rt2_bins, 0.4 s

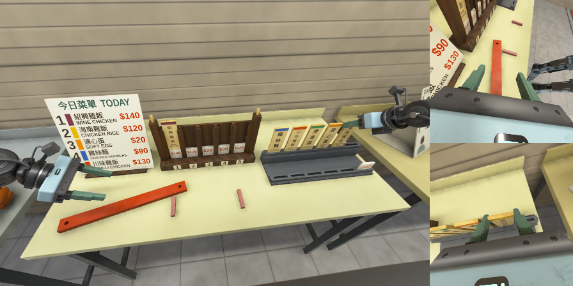R 606 -585 982, 70 0 -72, 1 -100 1, 51. L 468 284 942, 9 -79 -61, -99 -11 0, 69. Base. Head -7 44. Camera 173 -9 1363, 71 -8 -69, -11 -99 0

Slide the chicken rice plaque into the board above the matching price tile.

0 126 129 147 128 128 128 163 128 128 128 128 128 128 96 128 128 128 128 128
